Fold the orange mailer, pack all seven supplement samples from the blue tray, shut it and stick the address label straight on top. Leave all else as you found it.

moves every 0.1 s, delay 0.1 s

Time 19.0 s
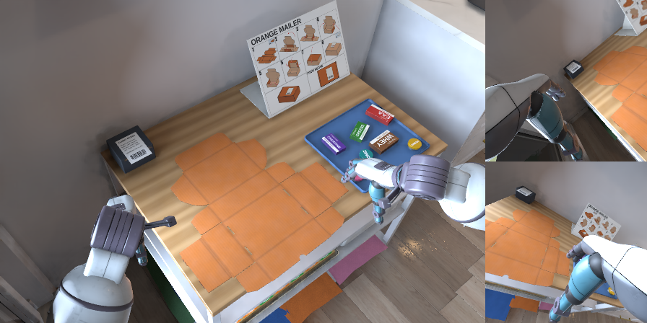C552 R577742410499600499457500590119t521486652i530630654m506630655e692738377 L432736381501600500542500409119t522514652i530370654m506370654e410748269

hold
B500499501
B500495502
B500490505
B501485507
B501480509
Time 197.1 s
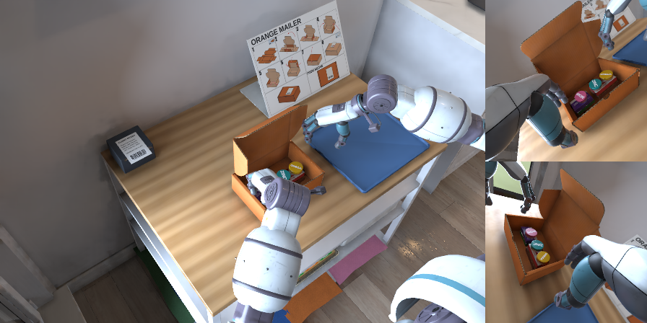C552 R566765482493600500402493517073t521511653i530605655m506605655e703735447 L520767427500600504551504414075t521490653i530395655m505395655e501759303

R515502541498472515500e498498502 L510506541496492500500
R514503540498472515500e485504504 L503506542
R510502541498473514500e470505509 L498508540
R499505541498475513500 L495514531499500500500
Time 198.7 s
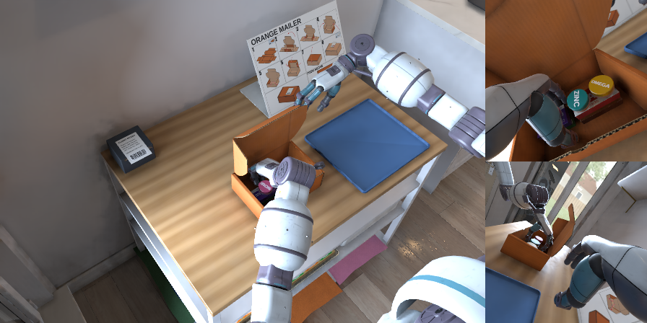C552 R558767516464591478422458453073t521511653i530605655m506605655e665731459 L522792452501600500559500420074t521489653i530396654m506395654e512764320

hold
hold
hold
R497500503 Li500497500
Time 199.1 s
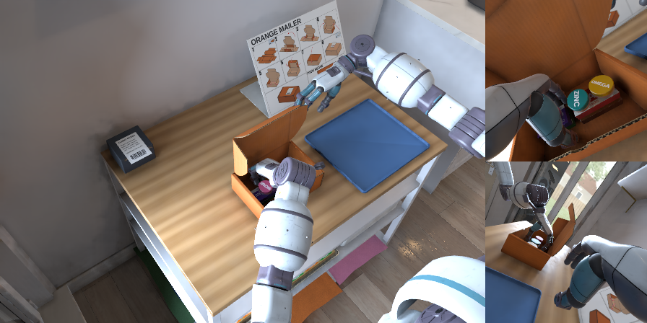C552 R558767516464591478422458453073t521511653i530605655m506605655e665732459 L522792452501600501559500420073t521489653i530396655m506395654e512764320

Lm501499501
Li500496500
hold
Lm500498501
Rt500501500i500501500m500499500
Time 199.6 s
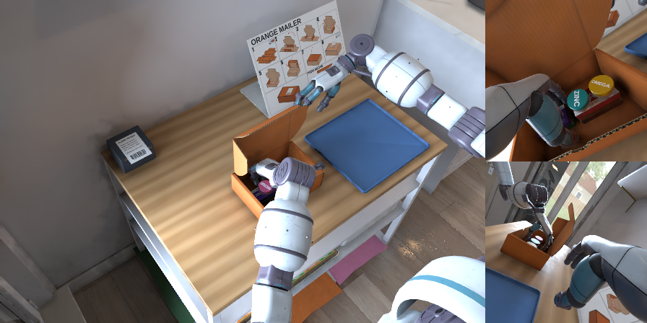C552 R558767516464591478422458453073t521511653i530605655m506605655e665732459 L522792452501600501559500420073t522489653i530396655m506395654e512764320

R491502495t500505500i500498500m500496500 Li500495500
R480503486i500494500m500495500
R476504479t500505500i500491500m500495500
R481504479t500504500i500496500m500495500
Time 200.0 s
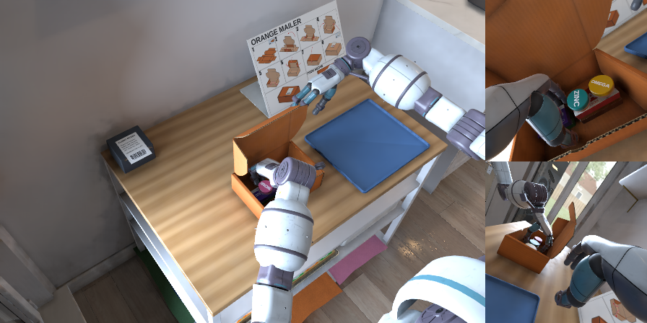C552 R552768511464591478422458453064t521516653i530599655m506600655e663734457 L522792452501600500559500420073t522489653i530396655m506395654e512764320

R497503480t500504500i500496500m500496500
R516501482t500501500i500498499m500499499 Li500494499
R525499480499500502500t500505500i500494499m500498499e538509490
R522500474497500503500t501512499i500491499m500496499
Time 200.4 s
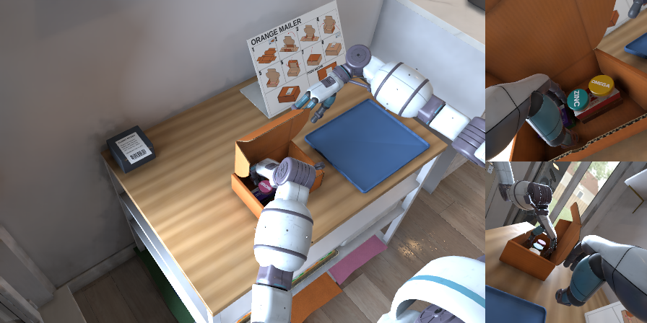C552 R555768502463591479422458453056t521519653i529595654m506597654e673738453 L522792452501600500559500420076t522489653i530391654m506395654e512764320

R511500469496500505500t501517498i500490499m500494500 Li500502501
R501499467495499508500t500497500i501504500m500501500 Li500504501
R492497469493499511500t499491501i501510501m499503501 Lt500501500m500497501
R484496473491499513500i501513501 Li500503500
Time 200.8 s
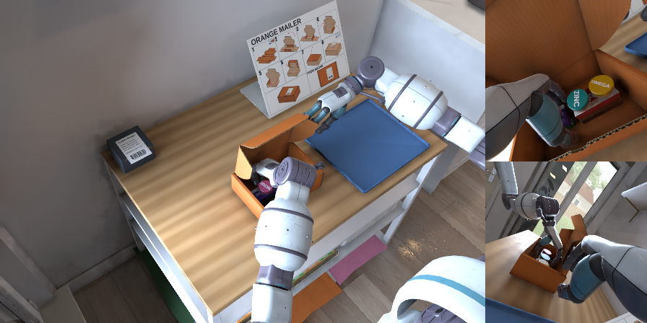C552 R558767490456586474426449456044t522527653i529589654m506594654e681743448 L522792452500600500560500420076t521489653i530392655m506395654e512764320

R476496479493499511500i501509501 Li500504500
R469496484495500507500i501506500m500501500
R465497491498500504500i500499500m501504500e476504500 Li500505500
R464499498i500496500m501505501
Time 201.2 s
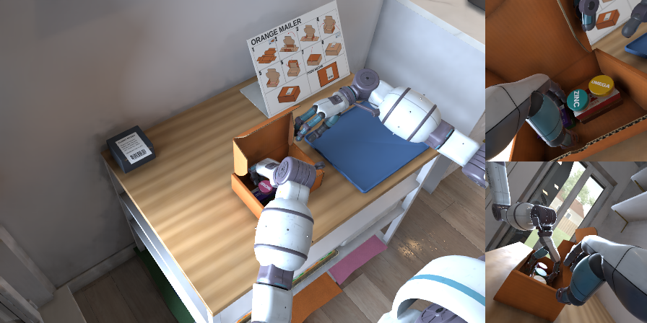C552 R548764481445577467434436461056t521520653i530600655m505593654e677751442 L522792452500600500560500420076t521490653i530393655m506396654e512764320

R470501504500500500500 Lm500496501
R478502506m500504501 Lt500499500i499505500
R487502506 L500513498i499506500
R493501505m499503500
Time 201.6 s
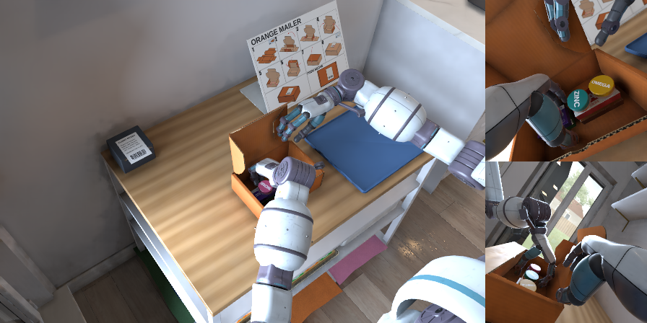C552 R537764482445576467435435461056t521520653i530596655m507596655e667750443 L522792452501600500560500420076t521490653i530393655m506396654e512764320

R497502503m499502500 Lm500495502
R497502502 Li500506500
Li500507500m500495502
R497502503
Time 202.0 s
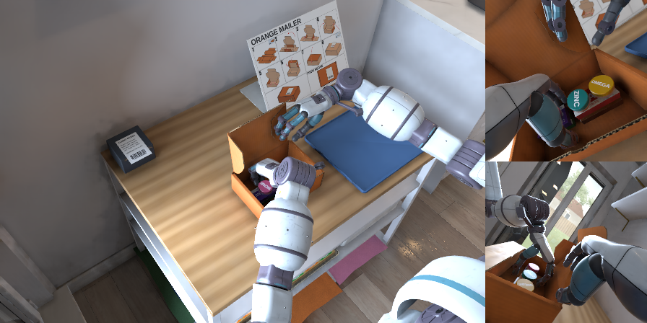C552 R536764482445576467435435461056t521520653i530596655m506596654e665750444 L522792452500600500560500420074t522490653i530396654m506395654e512764320

R497502503 Lt499499500i500504500m499494501
Lt499498500
R505502499 Li500503500
R517501496m499501501
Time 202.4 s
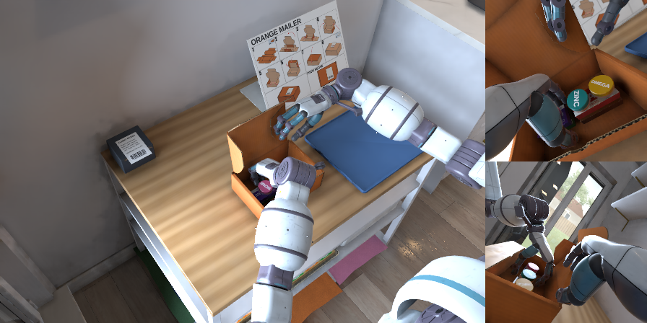C552 R536764483444576467435435461056t521520653i530596655m506597654e665750444 L522792452500600500560500420074t521490653i529396654m506395654e512764320

R526501496m499500500 Li501502500
R529502499
R526503502m500498500 Lm500494502
R522503507
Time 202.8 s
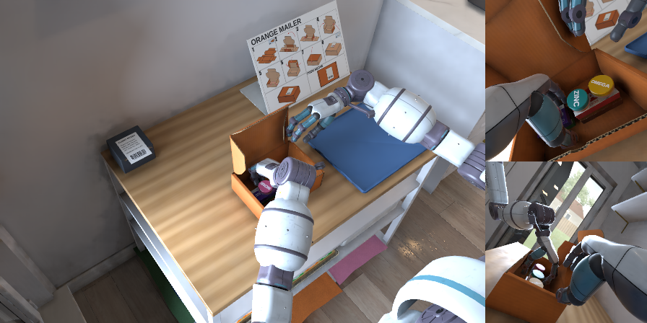C552 R547764481444577468434436461057t521520653i530596655m505597655e674751442 L522792452500600500560500420074t521489653i530396654m506395654e512764320

R515503508500499498500 Li501502501
R509503508
R505502508501500498500 Lt500499501i500501501
R504503508501500498500
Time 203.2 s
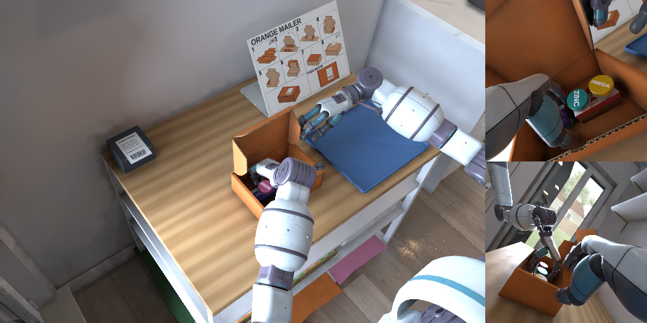C552 R553764483446577468434437460056t521520653i530596655m505596655e679750442 L522792452500600501560500420073t521489653i530396655m506395655e512764320

R504502508501500498500e504493506
R504503508501500497500 Li500500499
R504503508 Lm499494501
R504503507501500498500
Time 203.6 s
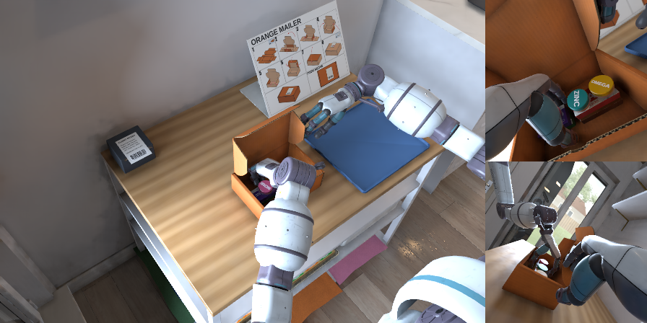C552 R556765486448580469431440459056t521520653i530596655m505596655e681747444 L522792452501600500560500420073t521489654i530396654m506395654e512764320

R503502506 Li500499500
hold
Li500498501
Lt500500499
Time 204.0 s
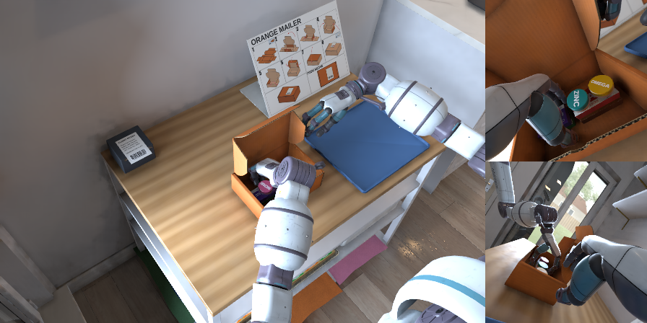C552 R557765488449581470431441458056t521520653i530596655m505596655e681747444 L522792452501600500559500420073t521489654i530396654m506395654e512764320

hold
R499502501 Lt500501499
Li501497500
R499504501
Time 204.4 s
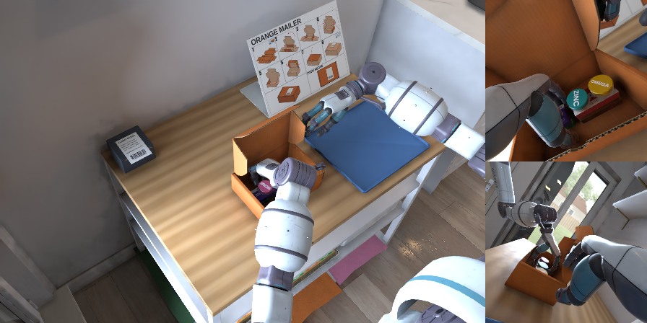C552 R557765487449581470431441458056t521520653i530596655m505596655e681747444 L522792452500600501559501420073t521489653i530396655m506394654e512764320

R499504501
Lt500501501
R499502502 Lm500495502
Li500496500
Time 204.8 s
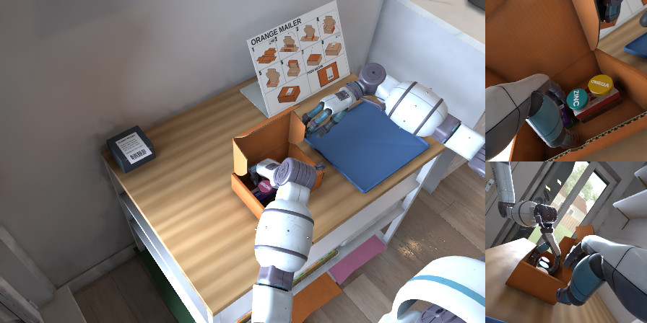C552 R557766487449581470431441458056t521520653i530596655m505596655e681747444 L522792452500600500559500420073t521489653i530396655m506394654e512764320

R499501502t500499500i500501500m500501500 L499511500
R503489501500505498500t500496500i500504500m500505500 L499499499
R507475500501511497500t500492500i500508500m500508500 L499484499e493494506
R511466499502514497500t500492500i499508500m500508500 L498469500i500501500
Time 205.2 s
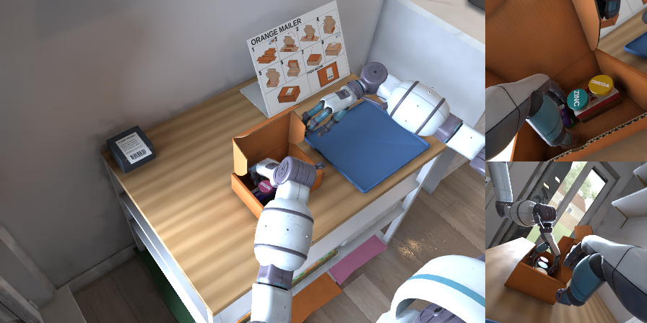C552 R558761488449582474426443463064t521516653i530600655m505600655e687746444 L521790452501600499559499420078t521490653i530392655m506390656e511763321

R512464498502514497500 L500460498i500502500m500503499
R509466498501514497500i500502500 L504456487500501500500m500504498
R503467499501515496500 L506454473500502501500
R497467499500515495500 L504467453500505501500i500501500m500502499e481494468
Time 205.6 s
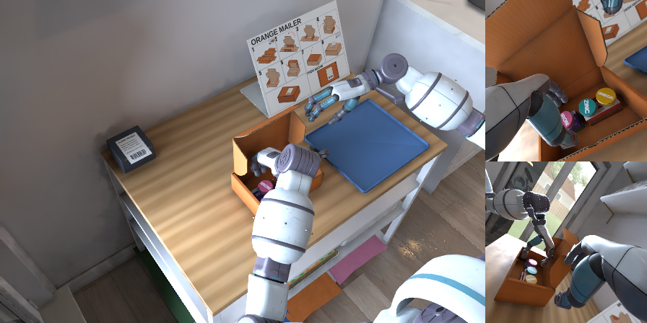C552 R561747488450586487417448479074t521511653i530605655m505605655e699740444 L522772446500600500558500419076t521490654i530394655m506394655e507760321

R493466498500515495500 L500485439500509500500e479495445
R491466498500515495500 L483499443502518500500e484498428
R490466498501515495500 L466502457505527501500e481489422
R490467500501515495500 L455504466507533501500e481481421
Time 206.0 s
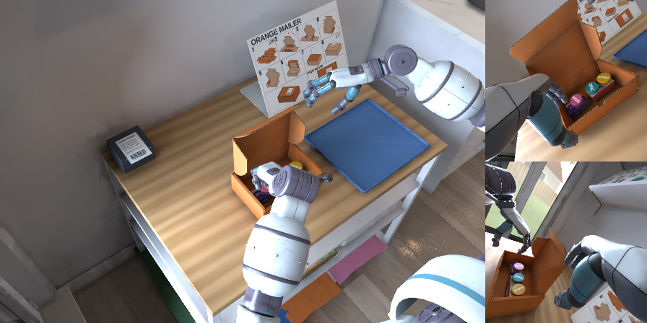C552 R558732488456590497410456497074t521511653i530605655m505605655e703732450 L516768425499600504537505407075t521490654i530395655m506394654e499758295

R489468500500515494500 L451505471509536501500e477470425
R487474498500515494500 L452508484511534499500e475466443
R483481496500514495500 L455512499512529497500
R479489495499513496500 L457516512513525494500
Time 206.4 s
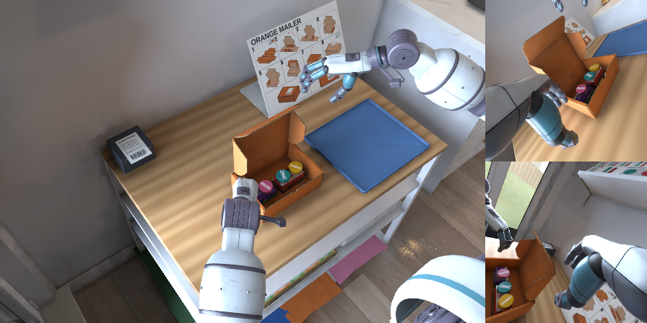C552 R554722488463593505408463515074t521511653i530605655m505605655e699727454 L500770419502599517495517402075t521490654i530395655m506394654e491748275

R477492495499512497500 L459519523513523492500e491493513
R476496493499512497500 L460521529513521491500e500508533
R474496492499512496500 L465521534512520490500
R474496491498512496500 L470520538510518491500
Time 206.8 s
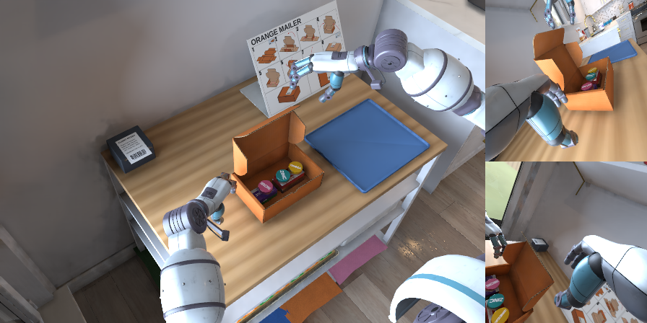C552 R545718486469595510411468532074t521511653i530605655m505605655e687728458 L484777429520593530468536412075t521490654i530395655m506394654e487744279

R473494492499512496500 L476519543508517492500
R473495492499513496500 L485519548505515493500
R472495491499513496500 L493517553502514495500
R472496490499513496500 L509513553499514496500
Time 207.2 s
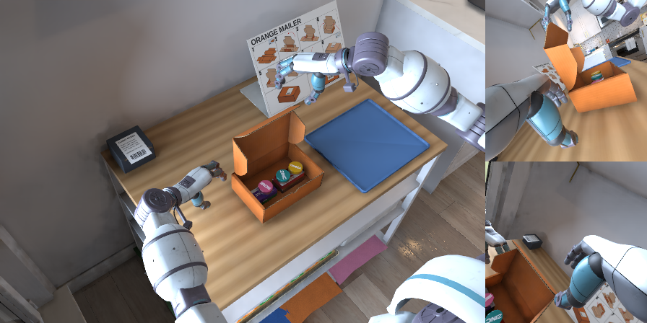C552 R534716483477597512417474548074t521511653i530605655m505605655e670729460 L476784447539586533454550427075t521490654i530395655m506394654e490748309

R470498488498512496500 L531507550497515497500
R468500485497512496500e452496499 L547504545496516498500
R467500483497512496500e452494497 L551501541496516499500
R473499487498509497500 L544500532496514499500
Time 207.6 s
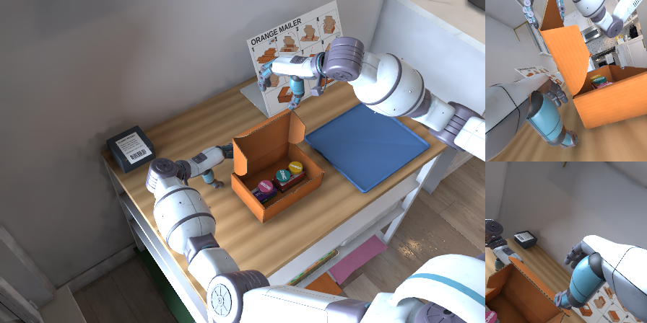C552 R520715477486598512427481565074t521511653i530605655m505605655e645727460 L493786469551584519439551439075t521490654i530395655m506394654e498738349

R485500493 L532501518497510499500
R496502498500501500500 L522501507498506500500
L518500502499505500500e502499505
L516500502500504500500e500498504
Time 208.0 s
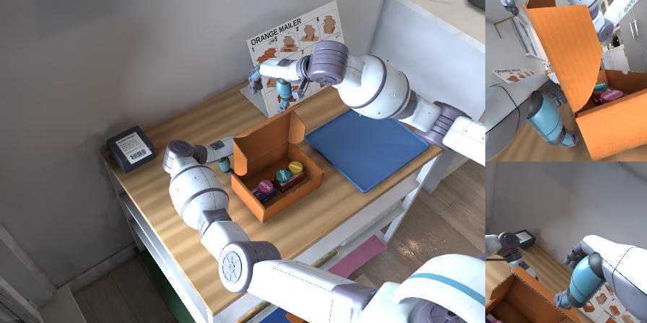C552 R516715475487599511429483568074t521511653i530605655m505605655e640726460 L503786474553584511433550444075t521489654i530395655m506394654e502735358

L507500501500502500500e499498502
hold
L500501500
R500500500
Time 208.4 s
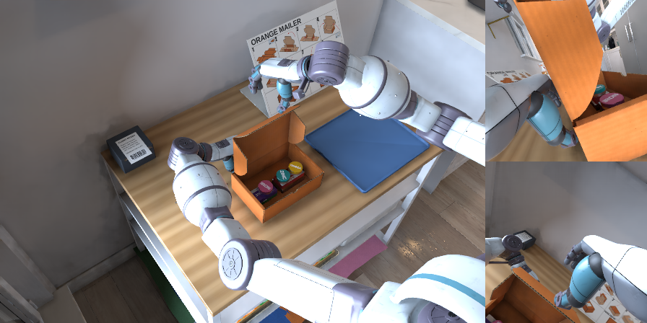C552 R516715475487598512429483568074t521511653i530605655m505605655e640727460 L506786474554584510432550446075t521489654i530395655m506394654e502734359

hold
hold
R501499500 L500499498
hold
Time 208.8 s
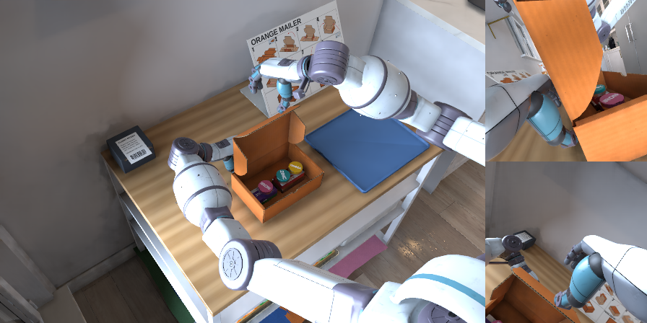C552 R516715475487598512429483568074t521511653i530605655m505605655e640727460 L507786474554584510432550446075t521489654i530395655m506394654e502735359

R501499499 L500499498
hold
R500500500
hold
hold
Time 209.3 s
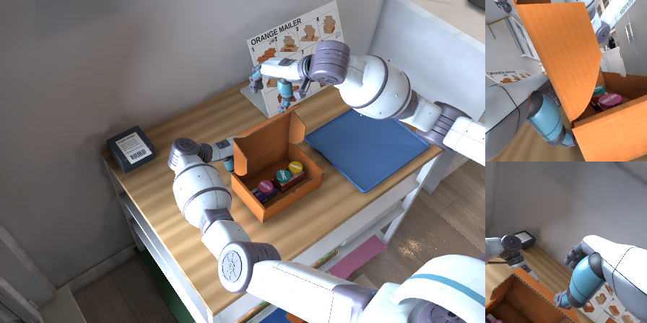C552 R516714475487598512429483568074t521511653i530605655m505605655e640726460 L507786473554584510432550446075t521489654i530395655m506394654e501735358

R501509500500501499500
R502517499
R506519494501501499500
R509515490
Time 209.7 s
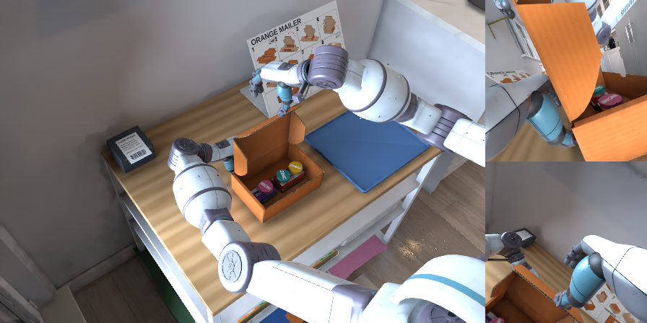C552 R517719474488599512430483569074t521511653i530605655m505605655e641728459 L507786473554584510432550446075t521489654i530395655m506394654e501735358

R510513487
R510514486
R510515486
R510518486
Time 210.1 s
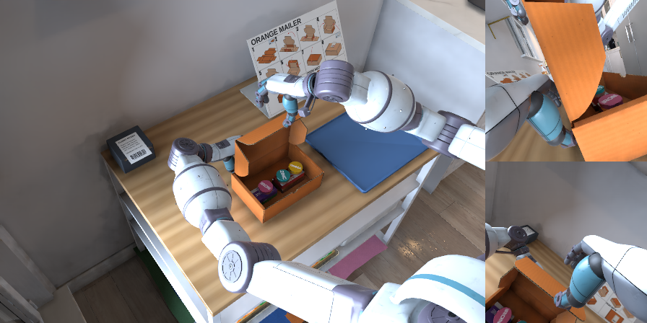C552 R521724469488598513430483569074t521511653i530605655m505605655e645732457 L507786473554584510432550446075t521489654i530395655m506394654e501735358

R510524486e516512494
R510527485
R510528486
R510529486t500499500
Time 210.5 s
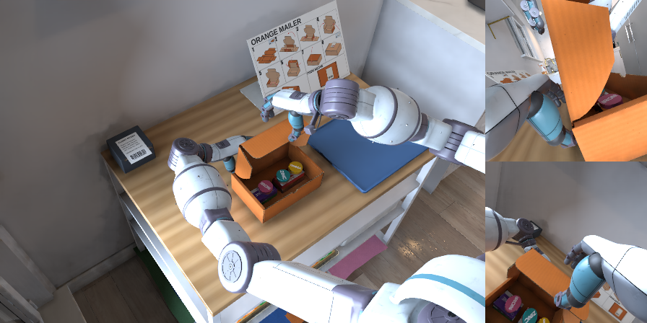C552 R525734463488598513430483569074t521511653i530605655m505605655e651737454 L507786473554584510432550446075t521489654i530395655m506394654e501735358

R510530487t501499500
R510531486
R510530486
R510531487e519512490
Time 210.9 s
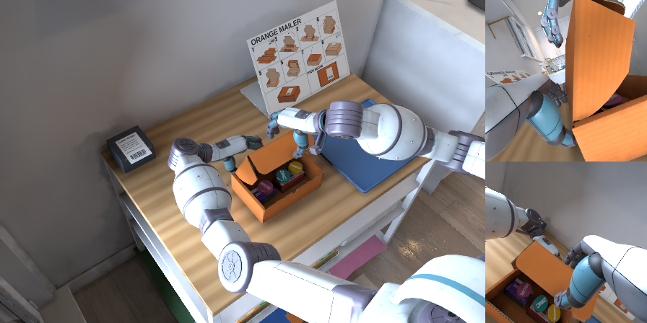C552 R530747456488599512430483569075t521510653i530605655m505605655e660745448 L507786473554584510432550446075t521489654i530395655m506394654e501735358

R509531488501500501500e520511490
R507533491501500502500
R504533495
R500530500500500500500t501502500
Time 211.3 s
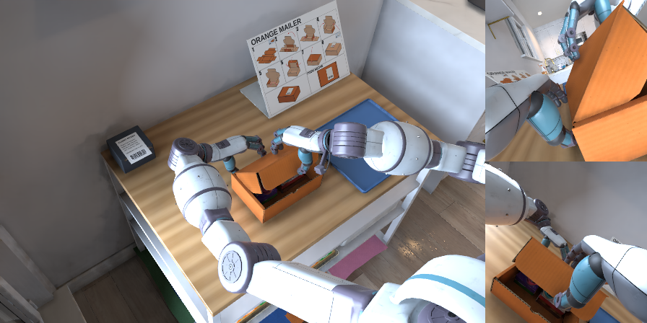C552 R533760452487598513430481569076t521509653i530605655m505605655e667750444 L507786473554584510432550446075t521489654i530395655m506394654e501735358

R499519503
Rt500503500
R499503501t500504500
Rt499505500
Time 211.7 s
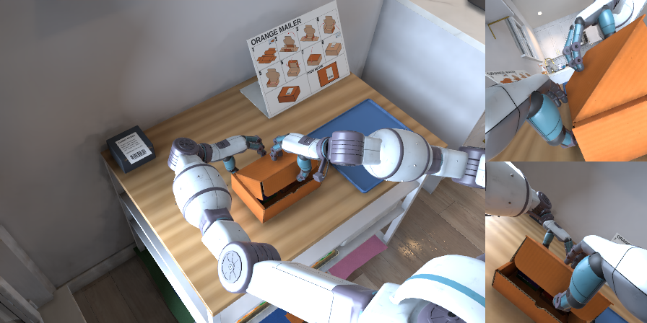C552 R533764453487598513430482569077t522508653i530605655m505605655e668751442 L507786473554584510432550446075t521489654i530395655m506394654e501735358

hold
Rt500505500
R499502501t500506500
R499507501502500502500
R500513500505500505500i499499500
